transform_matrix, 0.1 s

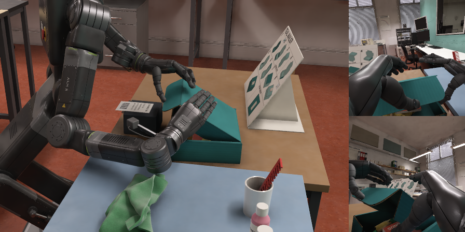R 257 -423 925, 52 80 -31, 59 -7 80, 96, tips 15 -23 117, 21 115 120, 4 117 119, -13 117 115, -28 114 95. L 251 -333 956, 18 -73 -66, -82 26 -51, 80, tips 15 1 124, 21 -94 126, 4 -94 125, -13 -95 122, -27 -94 107. Base. Camera -210 -1507 1468, 33 84 -43, 94 -35 3
right matrix: -0.618 0.592 0.518 0.257 0.601 -0.069 0.796 -0.423 0.507 0.803 -0.313 0.925; gripper: 0.096; thumb: 0.015 -0.023 0.117; index: 0.021 0.115 0.120; middle: 0.004 0.117 0.119; ring: -0.013 0.117 0.115; little: -0.028 0.114 0.095
left matrix: -0.547 -0.818 0.178 0.251 -0.632 0.264 -0.729 -0.333 0.549 -0.511 -0.661 0.956; gripper: 0.080; thumb: 0.015 0.001 0.124; index: 0.021 -0.094 0.126; middle: 0.004 -0.094 0.125; ring: -0.013 -0.095 0.122; little: -0.027 -0.094 0.107
base: 0.000 0.000 0.000

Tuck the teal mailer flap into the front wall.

right matrix: -0.630 0.599 0.494 0.249 0.611 -0.010 0.791 -0.443 0.479 0.801 -0.360 0.927; thumb: 0.016 -0.023 0.117; index: 0.021 0.119 0.116; ring: -0.013 0.118 0.115
left matrix: -0.548 -0.817 0.180 0.252 -0.632 0.263 -0.729 -0.333 0.548 -0.513 -0.661 0.955; gripper: 0.078; thumb: 0.014 -0.001 0.124; index: 0.021 -0.095 0.125; middle: 0.004 -0.093 0.125; little: -0.027 -0.096 0.107
